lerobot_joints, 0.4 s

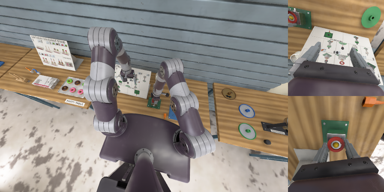R joints -29 72 -9 110 1 8 -75, 389 -2 855, -1 0 -100, -97 -23 1, 53. L joints 8 30 20 102 0 28 -8, 437 243 1016, 0 0 -100, 0 100 0, 94. Torso joints 827. Base. Camera 4 16 1682, 43 10 -90, 23 -97 0
{"right_j1.pos": -29.5, "right_j2.pos": 71.7, "right_j3.pos": -9.3, "right_j4.pos": 110.0, "right_j5.pos": 1.5, "right_j6.pos": 7.6, "right_j7.pos": -75.3, "right_grip.pos": 56, "left_j1.pos": 8.1, "left_j2.pos": 29.5, "left_j3.pos": 20.4, "left_j4.pos": 102.4, "left_j5.pos": 0.0, "left_j6.pos": 27.7, "left_j7.pos": -8.1, "left_grip.pos": 100, "t1.pos": 827.0, "forward.pos": 0.0, "left.pos": 0.0, "turn_left.pos": 0.0}

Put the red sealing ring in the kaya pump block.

{"right_j1.pos": -29.5, "right_j2.pos": 74.0, "right_j3.pos": -8.7, "right_j4.pos": 108.2, "right_j5.pos": 1.3, "right_j6.pos": 6.3, "right_j7.pos": -75.1, "right_grip.pos": 49, "left_j1.pos": 8.1, "left_j2.pos": 29.5, "left_j3.pos": 20.5, "left_j4.pos": 102.4, "left_j5.pos": 0.0, "left_j6.pos": 27.7, "left_j7.pos": -8.1, "left_grip.pos": 100, "t1.pos": 827.0, "forward.pos": 0.1, "left.pos": 0.2, "turn_left.pos": 0.0}
